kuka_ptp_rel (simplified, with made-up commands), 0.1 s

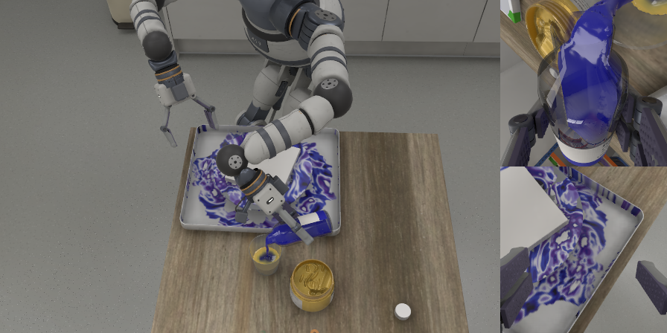R joints 125 -7 97 61 -77 -66 -12, 471 210 163, 10 57 -82, 98 -18 0, 100. L joints 133 54 64 70 61 107 -6, 448 576 121, -22 72 -66, -32 -69 -64, 54. Torso joints 368. Camera 886 1008 1194, -35 -49 -80, -76 65 -6

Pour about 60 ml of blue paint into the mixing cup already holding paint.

L: PTP_REL {A1 -0.05, A2 -0.18, A3 -0.07, A4 -0.29, A5 0.04, A6 0.06, A7 -0.25}
L: GRIP(50.0)
